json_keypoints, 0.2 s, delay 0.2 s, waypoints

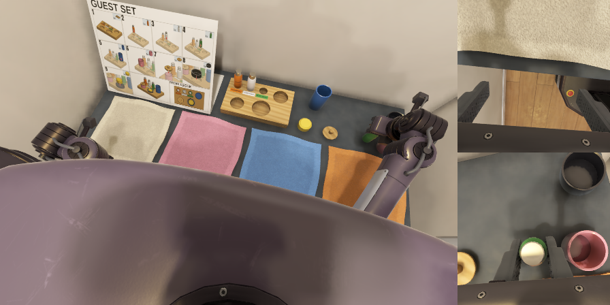R 538 -376 861, 43 -7 -90, -15 -99 0, 29. L 210 439 842, 0 0 -100, 0 -100 0, 110. Base. Head 14 68. Camera 109 14 1477, 36 9 -93, 24 -97 0
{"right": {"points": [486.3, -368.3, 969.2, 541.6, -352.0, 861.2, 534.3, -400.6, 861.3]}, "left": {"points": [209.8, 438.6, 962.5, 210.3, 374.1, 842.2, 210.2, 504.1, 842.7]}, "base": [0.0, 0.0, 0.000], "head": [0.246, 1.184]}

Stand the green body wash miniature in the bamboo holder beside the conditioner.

{"right": {"points": [489.9, -341.9, 1021.8, 544.8, -327.5, 913.7, 538.6, -371.4, 913.8]}, "left": {"points": [210.3, 439.8, 962.2, 210.1, 374.6, 842.3, 210.2, 504.6, 842.1]}, "base": [0.0, 0.1, 0.000]}
